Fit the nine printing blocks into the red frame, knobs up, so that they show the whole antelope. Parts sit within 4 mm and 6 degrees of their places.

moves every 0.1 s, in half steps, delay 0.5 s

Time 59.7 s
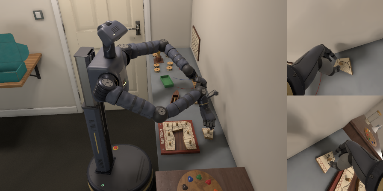C536 R585784559500600500536500407014t515526625i515568625m507543574r490540566l479539560e508739537 L588781649500600500410500457014t515474624i515433625m507456574r490460566l479461560e523715707

hold
hold
hold
L498500499
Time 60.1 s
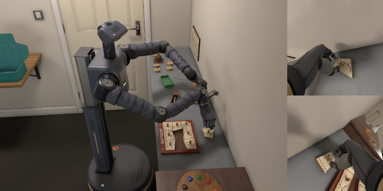C536 R584783559500600500536500407014t515526625i515568625m507543574r490540566l479539560e508739537 L588784650500600500410500456014t515474624i515433625m507456574r490460566l479461560e524716706

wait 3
R500514500 L498514499
R500528500t500502500 L498528499t500498500i500502500
R500536500t500506499i500496499r500500499l500500499e497508503 L498536499t500497500i500503500r500500499l500500499
R500534500t500504500i500497500r500501500l501500500 L500534500t500498500i500502500r500500499l500501500
R500528500t500503500i500496500 L500528500l501500500
R500520500t500501500i500500501r500500501 L500518500t501495499i501505499m500500498r500500499l500500499
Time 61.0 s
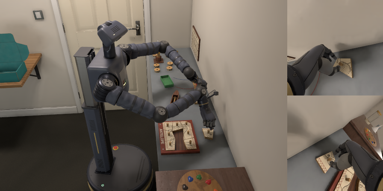C536 R584785559500600500536500407014t515526625i515568625m507543574r490540566l479539560e508739537 L587785650500600500410500456014t515474624i515433625m507456574r490460566l479461560e524717706

R500510500t500507498i501495498m500500499r500500499l500501499 L500510500t500497500i500504500m499500500r500500501l500499500
R500506500t499505500i500495500m500501500r500499500l500501500 L498506499
Ri500496500 Lt500498501i500502501r500500501l500500501
Rt500502501m500500501r500500501 Li500504500m500500501
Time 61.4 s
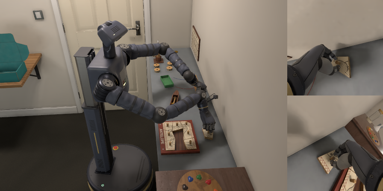C536 R585792559500600500536500407008t515530625i515565625m507543574r490541566l479539560e507741538 L588792650500600500410500456010t515471624i515435625m507456574r490460565l479461559e524720705

Rt500504500l500499500 L500500500t500497500i501505500
Ri500501500 Lt500495500i501505500
Rt501504499i501496499m500500499r500500499 Lt500499500i500501500
Rt501507497i502490497m500500497r500500497l500500498 Lt500494498i500505498m500500499r500500499l500500499
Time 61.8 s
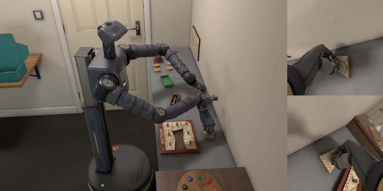C536 R585793559500600500536500407002t515535624i516561625m507544574r490540566l479540559e507742539 L587793650500600500410500456005t515468624i516439625m506456574r490460566l479461559e524721705

Rt501510496i502487496l501500497 Lt501491497i501509496m500500497r500500497l501500497
R498498499m500500497r500500497 Lt501488496i502511496
R498484499t501511497m500500497r500500497l501501497 Lm500500497r500500497l501499497
R498466499500498500500m500500497r500500497 Li502511496m500500497r500500497l501499497
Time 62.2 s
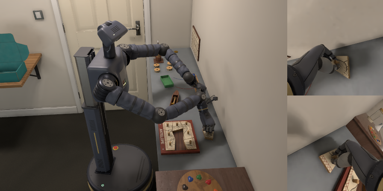C536 R585793559500600500536500407001t515537625i516561626m507543574r490540566l479539560e507741539 L588793650500600500410500456002t515466625i516442626m506456575r490460566l478461560e524721705

R494438498500488500500m500500497r500500497l500500498 Lm500500497r500500497
R487420494499474502500t501511496m500500497r500500497l500500498 Lm500500497r500500497l500500498
R476430487501454504500e484480423
R469456483503440505500m500500497r500501498l500501498e471488409 Lm500500497r500499497l500500498
